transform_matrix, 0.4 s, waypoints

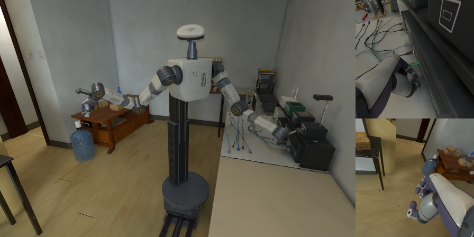R -192 -693 287, 5 -33 -94, -99 -13 0, 11, tips 17 28 106, 17 66 108, 7 43 74, -10 40 66, -21 39 59. L 618 410 39, 37 31 -88, 65 -76 0, 3, tips 14 -35 123, 16 -59 125, 7 -45 62, -10 -43 56, -22 -42 51. Base. Camera 1029 -828 719, -75 54 -39, 59 81 -1
right matrix: 0.123 -0.991 0.046 -0.192 -0.935 -0.131 -0.329 -0.693 0.332 -0.002 -0.943 0.287; gripper: 0.011; thumb: 0.017 0.028 0.106; index: 0.017 0.066 0.108; middle: 0.007 0.043 0.074; ring: -0.010 0.040 0.066; little: -0.021 0.039 0.059
left matrix: 0.670 0.646 0.367 0.618 0.566 -0.763 0.312 0.410 0.481 -0.001 -0.877 0.039; gripper: 0.003; thumb: 0.014 -0.035 0.123; index: 0.016 -0.059 0.125; middle: 0.007 -0.045 0.062; ring: -0.010 -0.043 0.056; little: -0.022 -0.042 0.051
base: 0.000 0.000 0.000

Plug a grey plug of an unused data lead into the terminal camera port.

right matrix: 0.121 -0.992 0.042 -0.191 -0.935 -0.129 -0.330 -0.692 0.332 0.000 -0.943 0.288; gripper: 0.012; index: 0.018 0.066 0.108; ring: -0.010 0.041 0.066
left matrix: 0.669 0.644 0.371 0.624 0.564 -0.765 0.311 0.411 0.484 0.002 -0.875 0.039; gripper: 0.000; thumb: 0.023 -0.070 0.105; index: 0.024 -0.023 0.105; little: -0.021 -0.042 0.051
